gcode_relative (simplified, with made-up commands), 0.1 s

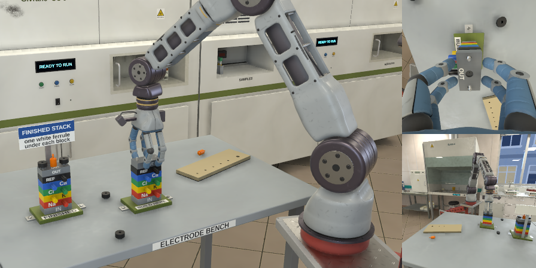R 675 -376 137, 0 0 -100, 33 -94 0, 45, tips 19 -30 146, 18 31 147, -18 30 146, -18 -29 146. Base. Camera 900 1036 699, -24 -91 -32, -97 25 3

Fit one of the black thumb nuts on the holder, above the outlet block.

G91 G1 X1.5 Y2.8 Z9.1 A0.0 B0.0 C0.3 S48.2
M100 (index) 0.0 -1.1 0.1
